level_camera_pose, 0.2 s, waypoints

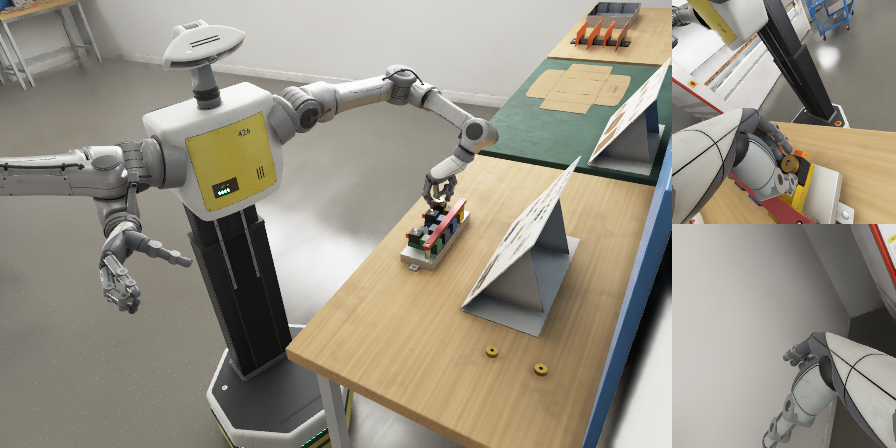R -351 508 620, 84 31 -44, -41 -17 -90, 104, tips 9 -10 133, 25 112 135, 7 113 135, -11 113 131. L 227 842 1281, 0 100 0, 97 0 24, 30, tips 15 -27 134, 26 -74 136, 6 -73 135, -11 -43 69. Base. Camera 935, -6 57 82, 99 11 0
R412627405584531456459483410104t500500500i500500500m500500500r500500500 L557711570500600500597500524030t500500500i500500500m500500500r500500500 B500500500

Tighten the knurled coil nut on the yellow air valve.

L557711570500600500597500524029t500499500i500501500m501500501r500500502
